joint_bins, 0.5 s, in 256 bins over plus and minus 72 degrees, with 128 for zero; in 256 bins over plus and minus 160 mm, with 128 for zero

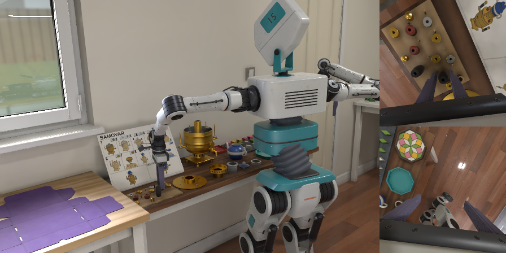R joints 136 100 -103 143 -67 115 -73, 220 -360 299, 0 0 -100, -85 -53 0, 128. L joints 71 102 -106 104 85 -56 -91, 254 556 35, 0 0 -100, 100 -7 0, 37. Torso joints 357. Base. Camera -1276 957 730, 91 -33 -25, -35 -93 -4

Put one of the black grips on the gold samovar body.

128 128 128 128 128 128 128 255 128 128 128 128 128 127 128 0 128 128 128 128
